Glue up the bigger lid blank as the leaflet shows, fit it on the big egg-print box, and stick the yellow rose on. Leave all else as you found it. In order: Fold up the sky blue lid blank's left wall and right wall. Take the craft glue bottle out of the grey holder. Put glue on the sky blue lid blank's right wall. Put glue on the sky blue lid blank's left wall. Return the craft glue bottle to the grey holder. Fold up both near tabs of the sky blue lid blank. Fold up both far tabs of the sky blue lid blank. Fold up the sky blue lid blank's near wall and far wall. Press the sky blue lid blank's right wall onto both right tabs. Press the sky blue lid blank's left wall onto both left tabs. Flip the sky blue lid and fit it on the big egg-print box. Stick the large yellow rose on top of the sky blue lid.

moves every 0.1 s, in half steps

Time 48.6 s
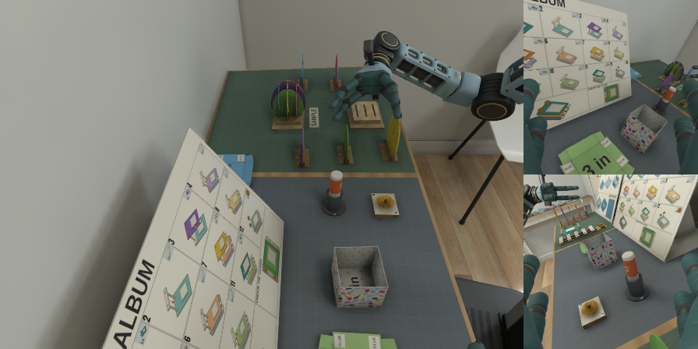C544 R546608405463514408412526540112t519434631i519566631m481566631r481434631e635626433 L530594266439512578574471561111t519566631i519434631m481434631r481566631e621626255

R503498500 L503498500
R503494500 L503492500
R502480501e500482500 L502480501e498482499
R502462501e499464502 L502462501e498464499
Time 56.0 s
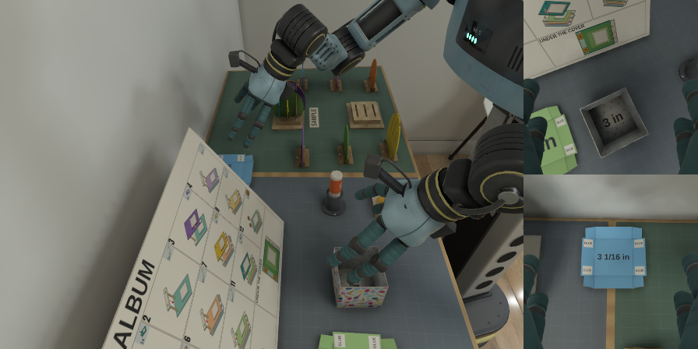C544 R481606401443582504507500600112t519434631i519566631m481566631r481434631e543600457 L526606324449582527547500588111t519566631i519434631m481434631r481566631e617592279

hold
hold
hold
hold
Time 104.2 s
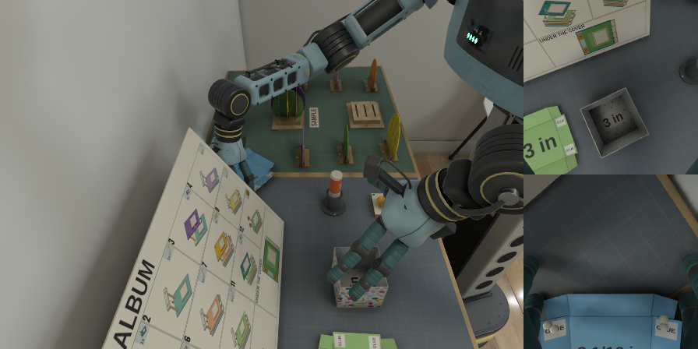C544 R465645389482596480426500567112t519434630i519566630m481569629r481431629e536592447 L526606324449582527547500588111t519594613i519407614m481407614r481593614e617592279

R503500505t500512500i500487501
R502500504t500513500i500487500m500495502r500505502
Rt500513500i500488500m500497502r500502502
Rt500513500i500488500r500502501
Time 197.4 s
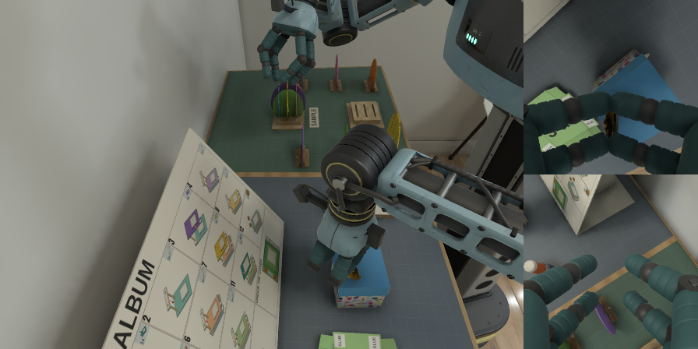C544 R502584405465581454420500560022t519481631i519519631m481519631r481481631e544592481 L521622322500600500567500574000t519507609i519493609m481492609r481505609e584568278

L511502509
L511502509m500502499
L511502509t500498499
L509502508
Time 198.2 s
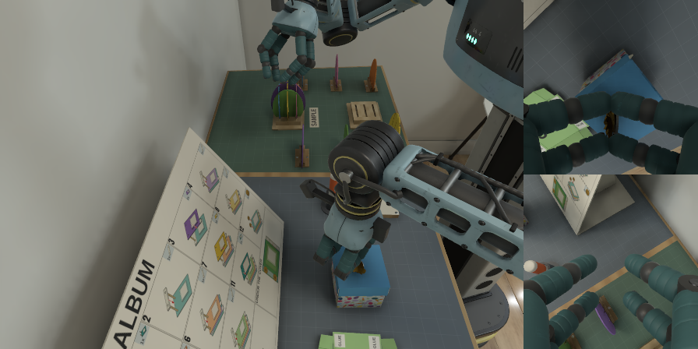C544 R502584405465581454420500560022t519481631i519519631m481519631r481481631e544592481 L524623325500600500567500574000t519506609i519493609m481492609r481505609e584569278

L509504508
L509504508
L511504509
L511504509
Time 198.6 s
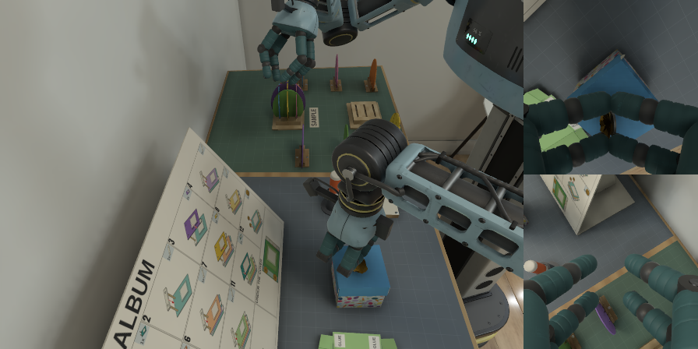C544 R502584405465581454420500560022t519481631i519519631m481519631r481481631e544592481 L525624326500600500567500574000t519506609i519494609m481492609r481505608e585570278

hold
Li500501499
L502500501
hold
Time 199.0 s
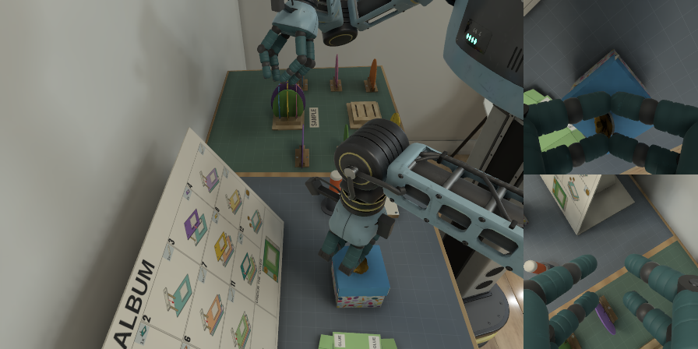C544 R502584405465581454420500560022t519481631i519519631m481519631r481481631e544592481 L526624327500600500567500574000t519506608i519493609m481492609r481505608e585570278

hold
hold
L505500504
L506502505
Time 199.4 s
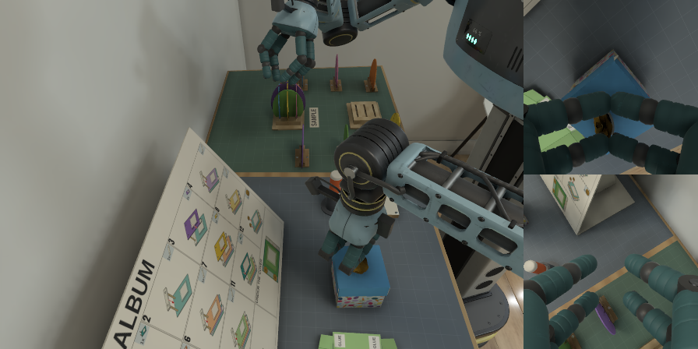C544 R502584405465581454420500560022t519481631i519519631m481519631r481481631e544592481 L526624327500600500567500574000t519506608i519493609m481492609r481505609e585570278

L509504508
L509504508
L509506508
L508506507
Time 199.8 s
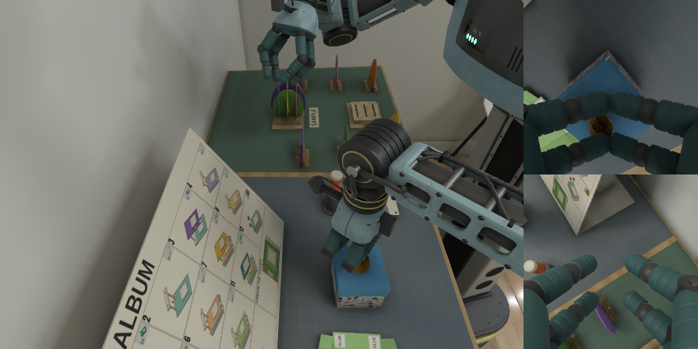C544 R502584405465581454420500560022t519481631i519519631m481519631r481481631e544592481 L527625329500600500567500574000t519506608i519493609m481492609r481505609e585570278

L508506507
L506506505
L506508505
L505508504
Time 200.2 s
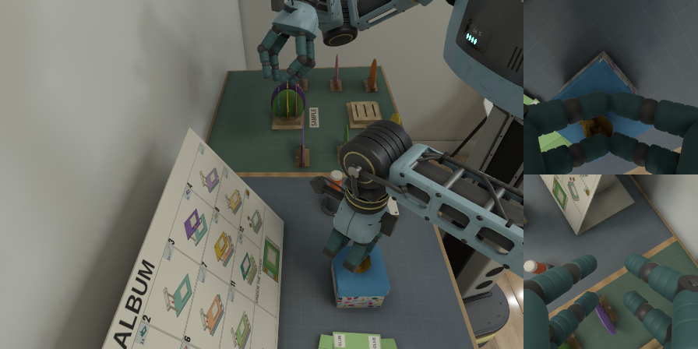C544 R502584405465581454420500560022t519481631i519519631m481519631r481481631e544592481 L528627330500600500567500574000t519506608i519493609m481492608r481506609e585571278

L505508504m500501499
L504506501
L503506500
L503504500
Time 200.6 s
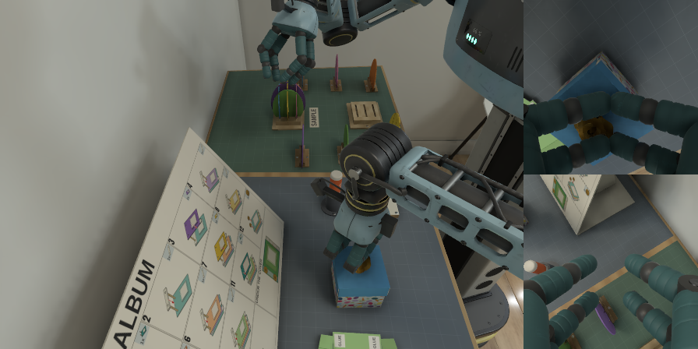C544 R502584405465581454420500560022t519481631i519519631m481519631r481481631e544592481 L528628330500600500567500574000t519506608i519493609m481493607r481506609e585572278

L502504501
hold
Li500502499
hold
hold
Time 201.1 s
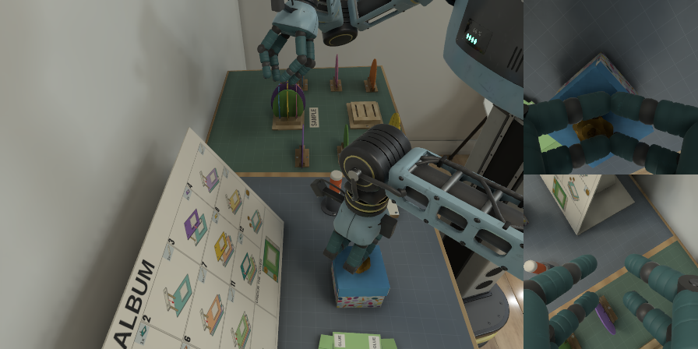C544 R502584405465581454420500560022t519481631i519519631m481519631r481481631e544592481 L528628330500600500567500574000t519506608i519493609m481493607r481506609e585572278

hold
hold
L503500500
hold
hold
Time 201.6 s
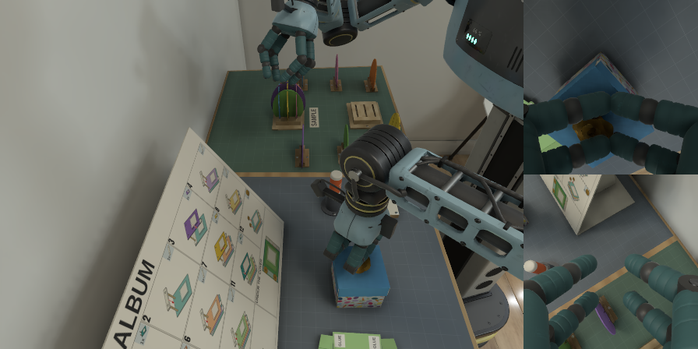C544 R502584405465581454420500560022t519481631i519519631m481519631r481481631e544592481 L528628330500600500567500574000t519506608i519493609m481493607r481506609e585572278

hold
Lt500501500i500500499m500500501r500499498
Lt500506500i500495500m500495501r500504499
L500502500t500512501i500488501m500490502r500511500
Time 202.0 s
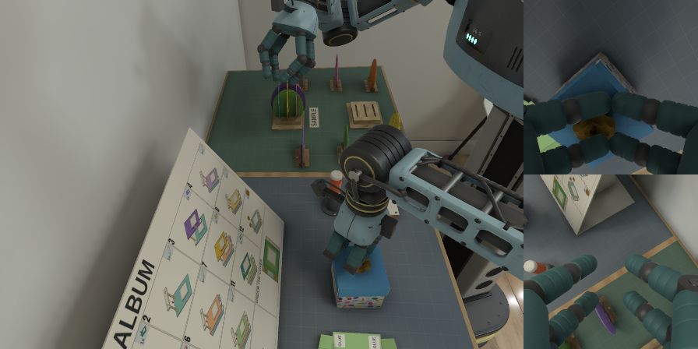C544 R502584405465581454420500560022t519481631i519519631m481519631r481481631e544592481 L528628330500600500567500574000t519508609i519492608m481492608r481506609e585572278

Lt500513500i500487500m500489501r500513500
Lt500509500i500490500
L503498500t500504500i500495500
Lm500497501
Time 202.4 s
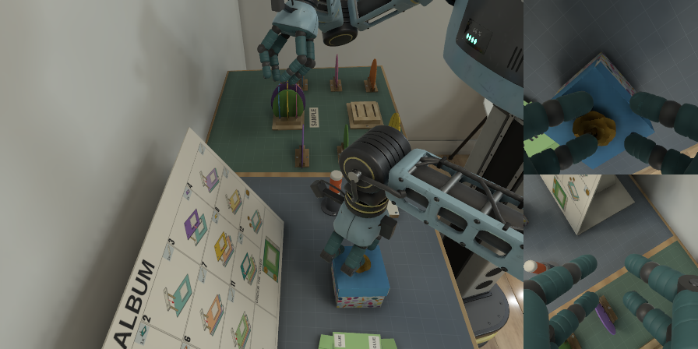C544 R502584405465581454420500560022t519481631i519519631m481519631r481481631e544592481 L528629330500600500567500574024t519520609i519480609m481482608r481519609e585572278

Lt500499500m500497501
L502496501m500499501
L502494501i500501500
L498490499
L497490495
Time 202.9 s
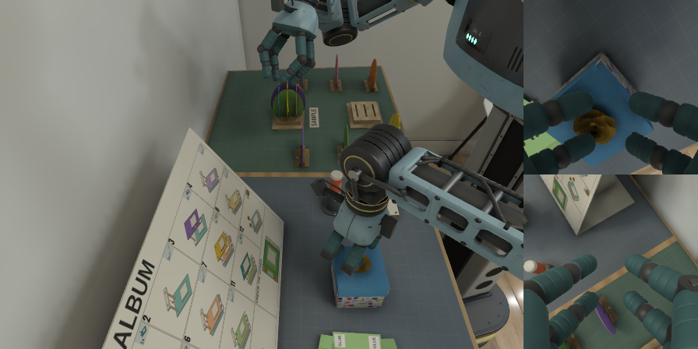C544 R502584405465581454420500560022t519481631i519519631m481519631r481481631e544592481 L528628330500600500567500574023t519520609i519481609m481481609r481519609e585572278

L494492492
L494496489
L494498489
L494498489
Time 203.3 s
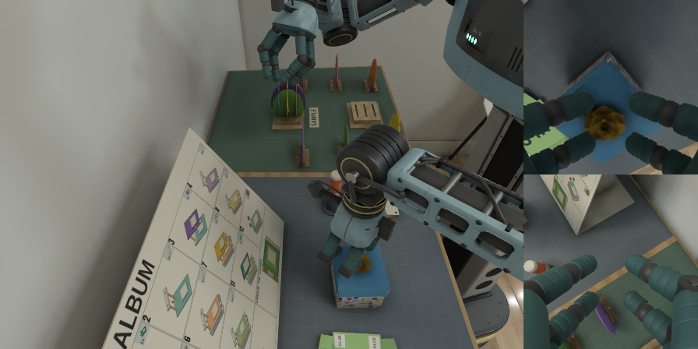C544 R502584405465581454420500560022t519481631i519519631m481519631r481481631e544592481 L527627328500600500567500574022t519519609i519481609m481481609r481519609e585571278

L495498493
hold
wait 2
L502500501t500496500i500504500m500504500r500496500
L500502503t500498500i500503499m500503499r500497499
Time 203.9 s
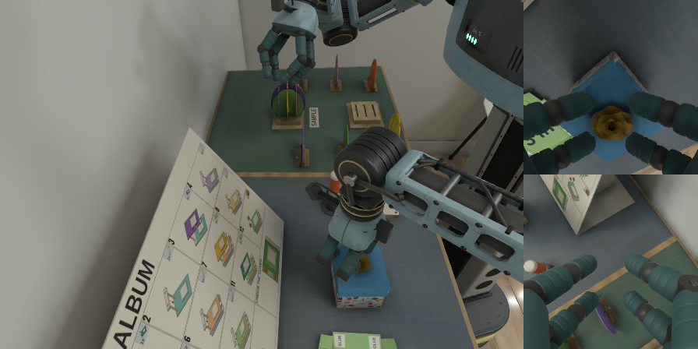C544 R502584405465581454420500560022t519481631i519519631m481519631r481481631e544592481 L526627327500600500567500574021t519519609i519481609m481481609r481519609e585571278

L500502506t500496500i500503500m500504500r500496500
L500504506t500499499i500502499m500503499r500498499
L502504504t500500501i500500501m500501500r500500501
L502504501t500499499i500503499m500503499r500498499
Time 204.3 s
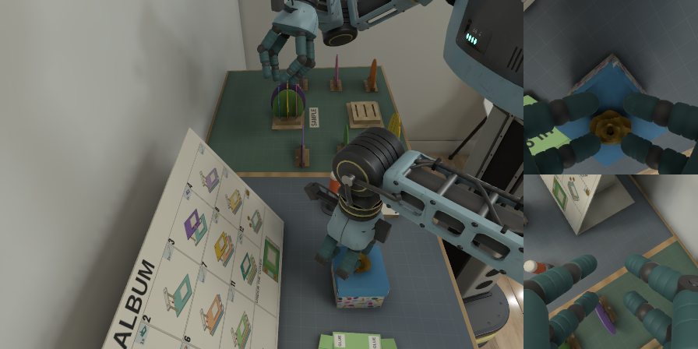C544 R502584405465581454420500560022t519481631i519519631m481519631r481481631e544592481 L526628328500600500567500574015t519516609i519484609m481485609r481516609e585572278

L503504500t500500501i500500501m500500501r500500501
L503504500t500498499i500502499m500503499r500497499
L502504501t500499501i500500501m500499501r500500501
L502504501m500499500
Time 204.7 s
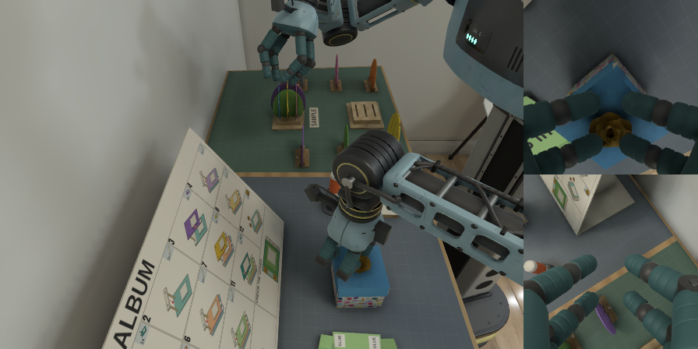C544 R502584405465581454420500560022t519481631i519519631m481519631r481481631e544592481 L526629328500600500567500574013t519515609i519486609m481486609r481514609e585572279

hold
L503502500
L503502500
L502504501
L502504501
L503500500
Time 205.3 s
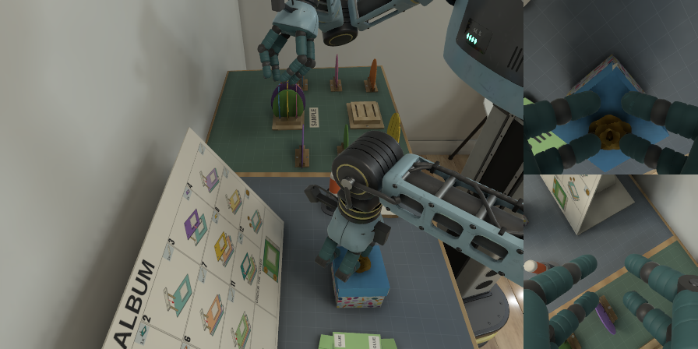C544 R502584405465581454420500560022t519481631i519519631m481519631r481481631e544591481 L526629328500600500567500574013t519515610i519485609m481485608r481515609e585572279

Lm500500501r500501500
hold
hold
L502498501
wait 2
L502500501
L502502501
L502504501
hold
L503504500r500499500
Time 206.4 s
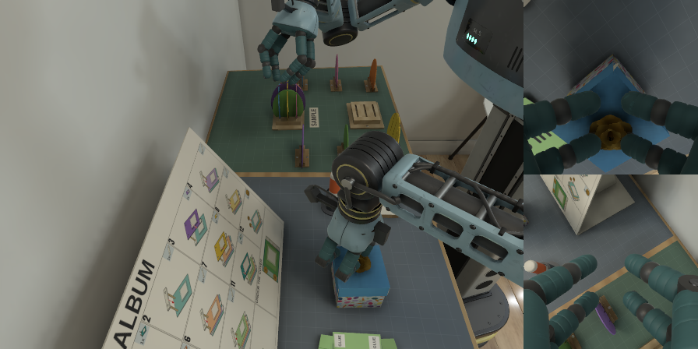C544 R502584405465581454420500560022t519481631i519519631m481519631r481481631e544591481 L526629328500600500567500574013t519515610i519485609m481485609r481515609e585572279

Lm500500501
hold
hold
Lr500499501
hold
Lm500500502
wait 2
L502500501t500508500i500492500m500492502r500508501
L502492501t500518507i500481507m500478509r500521508
L503476500t500525517i500476519m500466520r500530520
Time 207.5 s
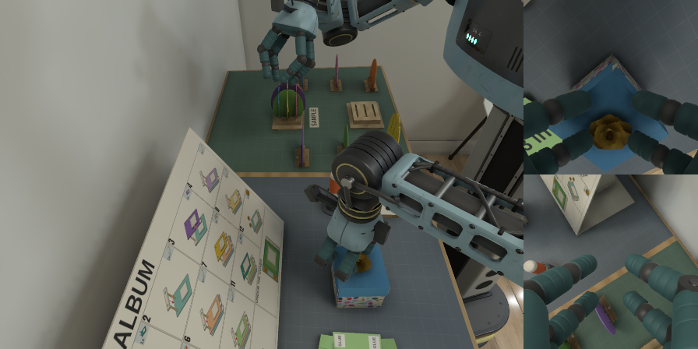C544 R502584405465582454420500560022t519481631i519519631m481519631r481481631e544592481 L526629328500600500567500574034t519526614i519475613m481474614r481526614e585572279

L503458500t500519517m500478517r500521517
L510444501m500489511r500510511
L517438502t500505505i500493505m500498504r500504504
L528436501m500500501
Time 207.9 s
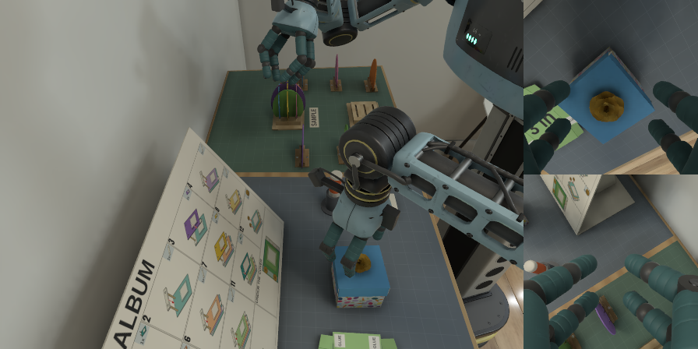C544 R502584405465581454420500560022t519481631i519519631m481519631r481481631e544592481 L527619328499600500567500574066t519542629i519459628m481456629r481542628e585569278

L534438501r500501501
L534444501m500501500
L530454502
L519472503
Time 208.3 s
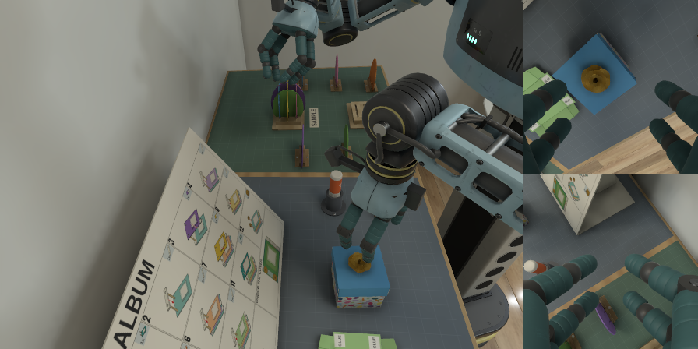C544 R502584405465581454420500560022t519481631i519519631m481519631r481481631e544592481 L533609328499600500567500574069t519543629i519457629m481457629r481543629e588566275

hold
L503496500
hold
hold
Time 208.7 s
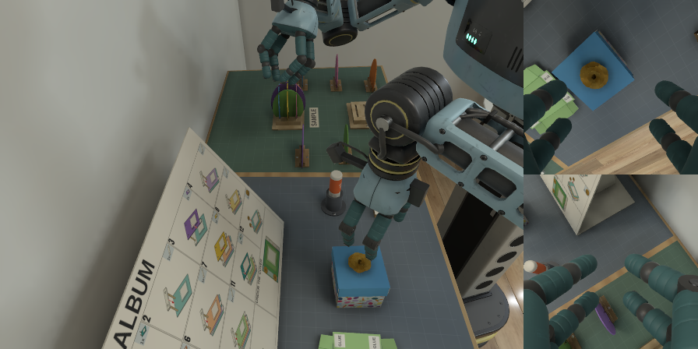C544 R502584405465582454420500560022t519481631i519519631m481519631r481481631e544592481 L533608328500600500567500574069t519543629i519457629m481457629r481543629e588565275

hold
hold
hold
hold
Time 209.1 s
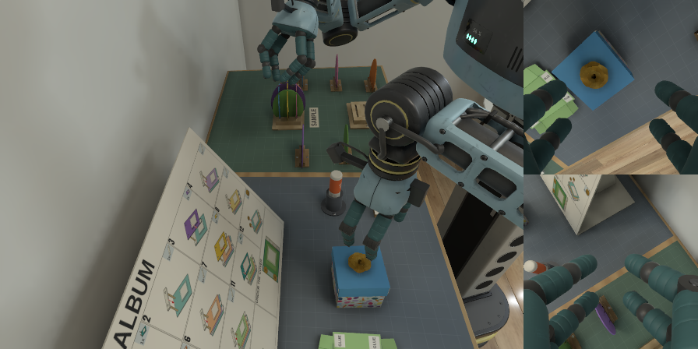C544 R502584405465581454420500560022t519481631i519519631m481519631r481481631e544592481 L533608328500600500567500574069t519543629i519457629m481457629r481543629e588565275

hold
hold
hold
hold
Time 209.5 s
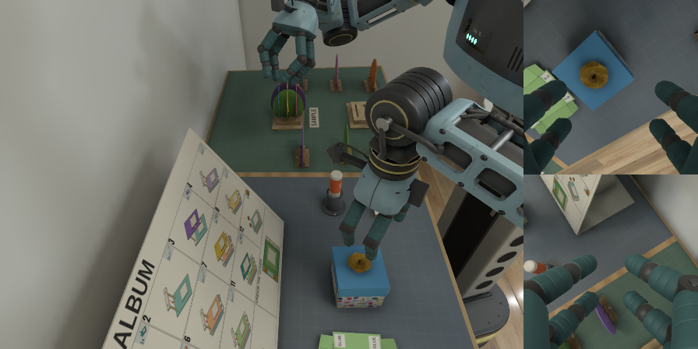C544 R502584405465581454420500560022t519481631i519519631m481519631r481481631e544592481 L533608328500600500567500574069t519543629i519457629m481457629r481543629e588565275

done
